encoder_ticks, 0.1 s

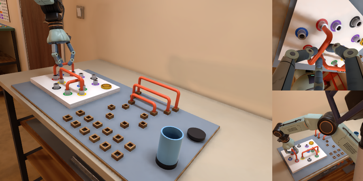R joints -36 40 72 -19 72 133, 478 282 97, -1 -28 -96, 1 -96 28, 24, tips 0 -8 144, 21 16 147, -21 16 147. Torso joints 256. Base. Camera 51 -501 362, 72 57 -40, 65 -75 9
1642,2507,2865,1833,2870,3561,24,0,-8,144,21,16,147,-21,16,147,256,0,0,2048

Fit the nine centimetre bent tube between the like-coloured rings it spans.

1643,2513,2868,1832,2860,3564,9,0,-2,141,20,12,147,-20,11,147,256,0,0,2048
